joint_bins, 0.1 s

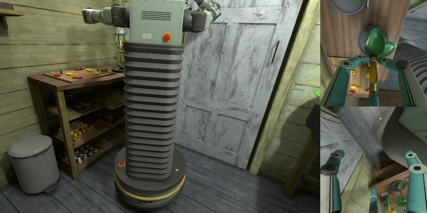R joints 103 27 -49 140 -98 138 162, 239 -138 1171, 0 0 -100, 0 100 0, 142, tips 0 -82 147, 71 41 147, -71 41 147. L joints 93 55 -84 91 -129 121 -86, 518 366 1023, 0 -1 -100, 17 -98 1, 21, tips 0 18 146, 17 -9 146, -15 -9 146. Torso joints 385. Base. Camera -997 -95 1117, 92 5 -39, 8 -100 6

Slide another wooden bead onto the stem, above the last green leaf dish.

128 128 128 128 128 128 128 255 128 128 128 128 128 128 128 128 128 126 128 131 128 126 130 127 10 128 128 128 128 128 128 128 128 128 127 128 128 128
